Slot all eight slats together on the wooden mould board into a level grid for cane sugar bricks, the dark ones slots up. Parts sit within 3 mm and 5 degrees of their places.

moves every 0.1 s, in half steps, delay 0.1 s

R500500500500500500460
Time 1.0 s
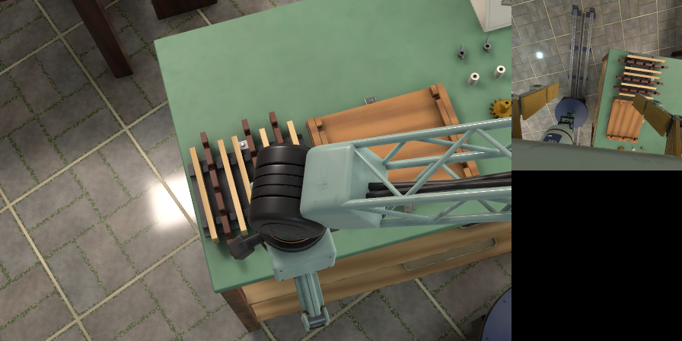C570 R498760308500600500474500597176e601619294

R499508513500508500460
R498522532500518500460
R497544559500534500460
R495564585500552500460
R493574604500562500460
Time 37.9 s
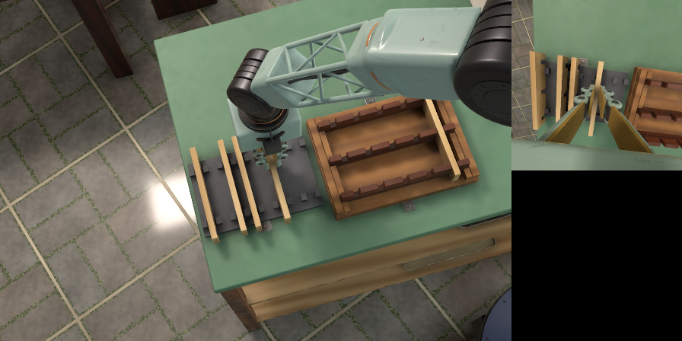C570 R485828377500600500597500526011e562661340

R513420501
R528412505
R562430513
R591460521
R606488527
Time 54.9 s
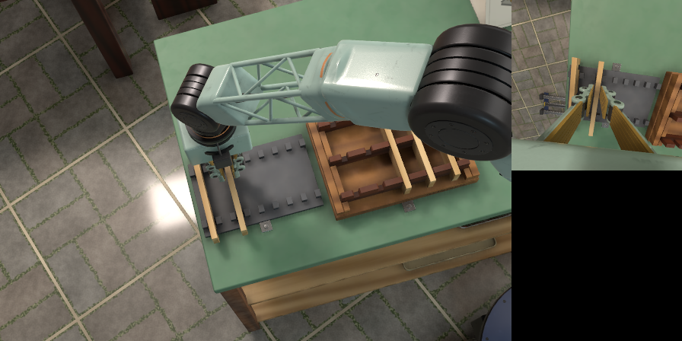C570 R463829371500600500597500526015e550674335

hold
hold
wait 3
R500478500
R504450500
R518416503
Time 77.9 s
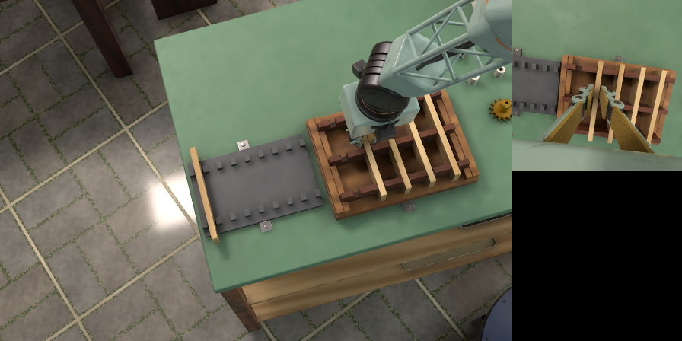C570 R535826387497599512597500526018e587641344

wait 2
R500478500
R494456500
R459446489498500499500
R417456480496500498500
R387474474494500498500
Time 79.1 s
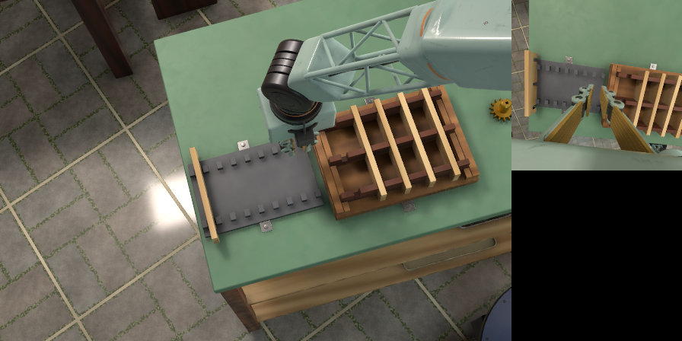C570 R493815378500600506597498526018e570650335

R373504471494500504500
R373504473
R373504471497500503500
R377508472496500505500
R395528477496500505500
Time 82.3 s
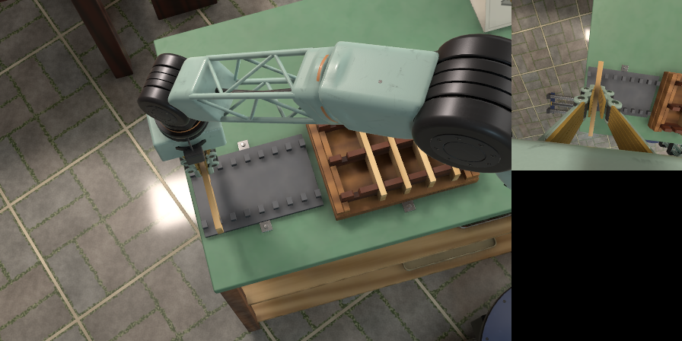C570 R457811369499600501597501526011e555665332

R609494524
R611498525
R611500525
R611498525
R611500525
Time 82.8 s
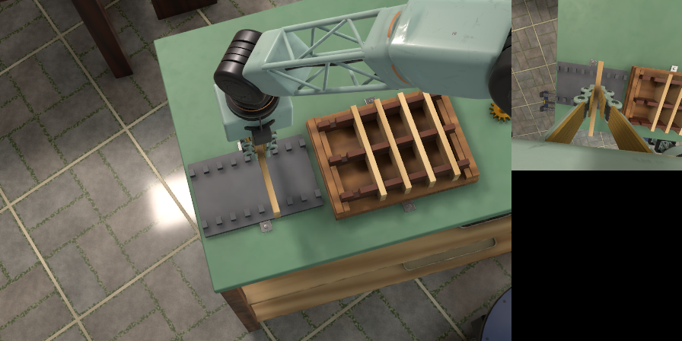C570 R484810375498600501597502526011e569651335

R611500525
R608502526
R601510523
R591518521
R563524516
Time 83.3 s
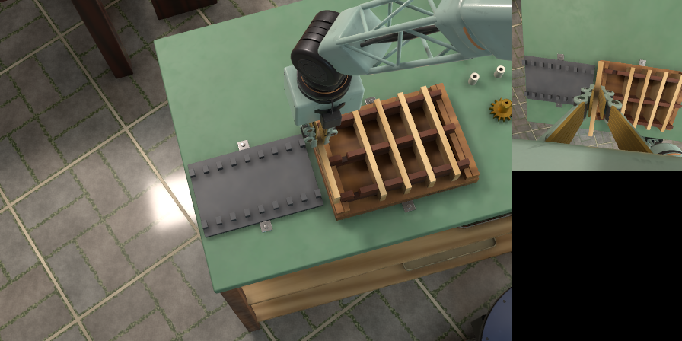C570 R515811383498600500597502526011e586640340

R534524508
R512518503
hold
hold
hold
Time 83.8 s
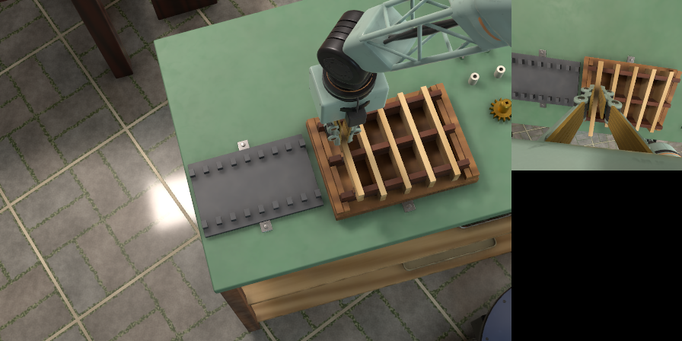C570 R522815384500600500597500526011e586640342

hold
R500504500
R500508500
R499510502
R500510500
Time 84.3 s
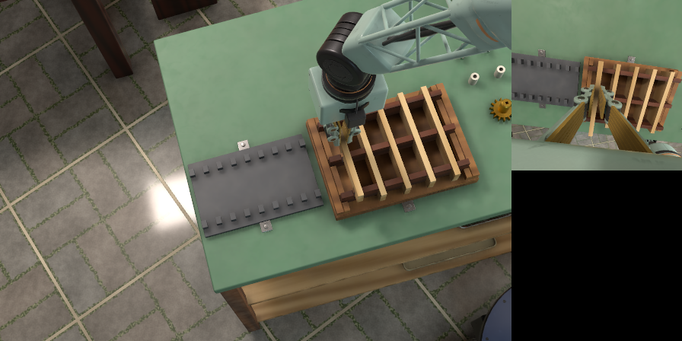C570 R522816384500600500597500526011e585641343

R500510500
R500512500
R502512501
R502512501
R500510500
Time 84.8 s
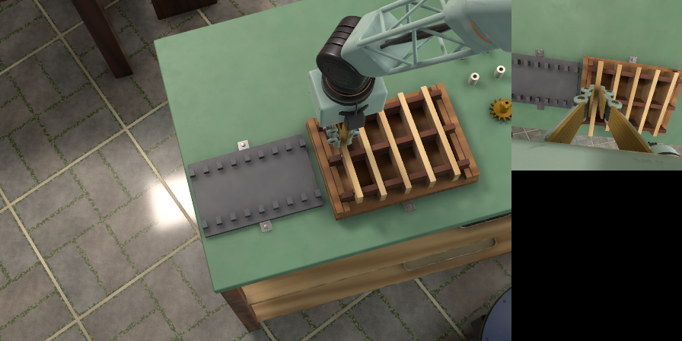C570 R522819384500600500597500525011e584642343

R500512500
R500512500
R500510500
R501510498
R501512498
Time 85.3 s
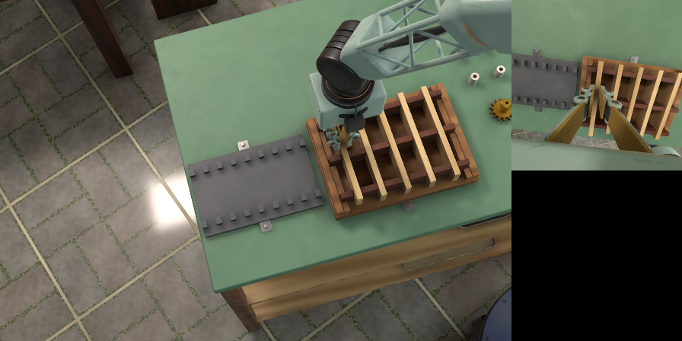C570 R522823384500600500597500526011e582644345

R500512500
R500510500
R500510500
R500510500
R500510500
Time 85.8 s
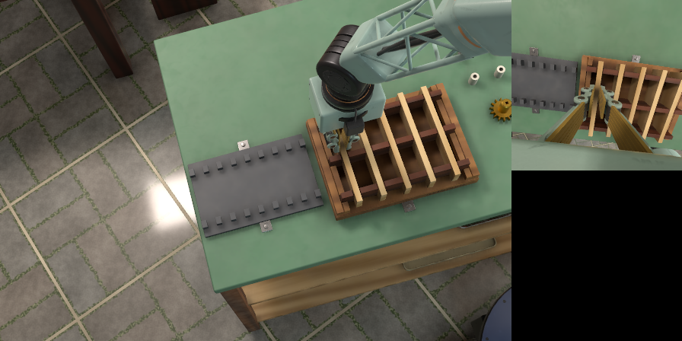C570 R522825384500600500597500526011e581646345

hold
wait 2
R500502500500500500510
R500502500500500500507
hold
hold
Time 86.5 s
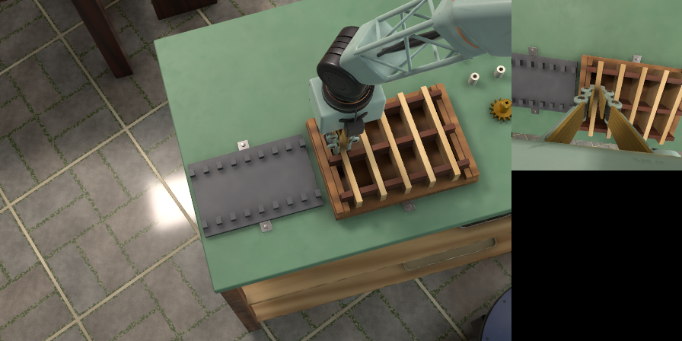C570 R522826384500600500597500526015e581646346

hold
hold
R500488500
R500466500
R500438500
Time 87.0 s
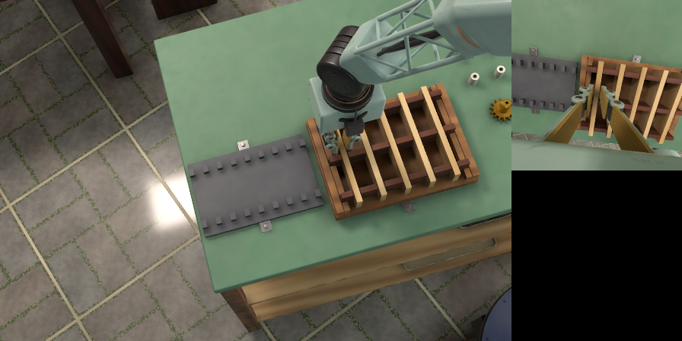C570 R522823384500600500597500526018e582645345

R499412502
R500396500498500499540
R500390500498500499540
R500404500499500497540
R500428500499500497540
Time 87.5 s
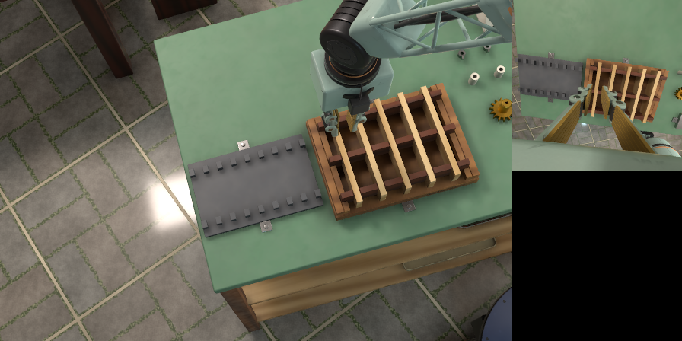C570 R522799384499600501597501526031e593634338

R497458501499500497527
R499482502
R500498500
hold
hold
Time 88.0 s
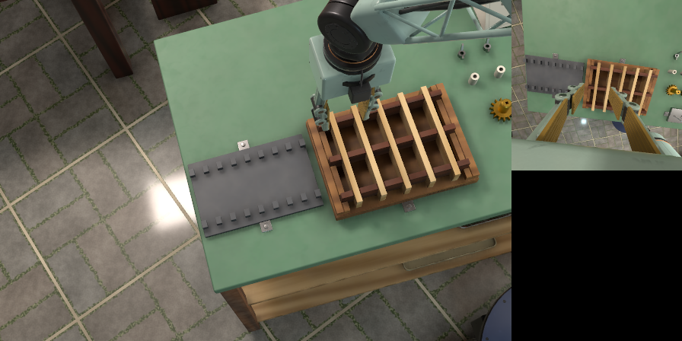C570 R522791384500600500597500526065e597630335

hold
hold
hold
hold
hold
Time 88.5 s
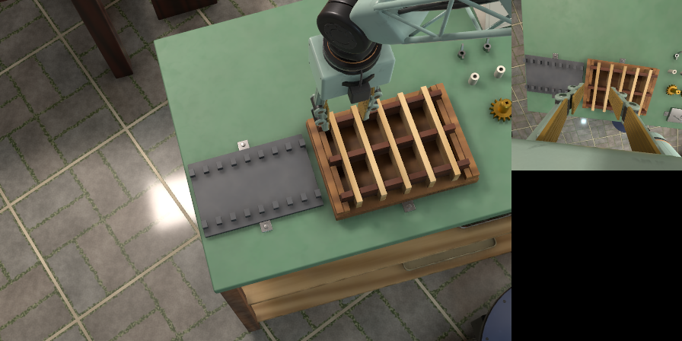C570 R522791384500600500597500526065e597630335

hold
hold
hold
hold
hold
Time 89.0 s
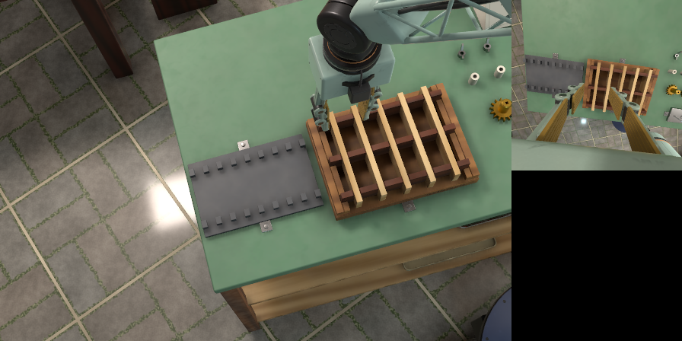C570 R522791384500600500597500526065e597630335

done
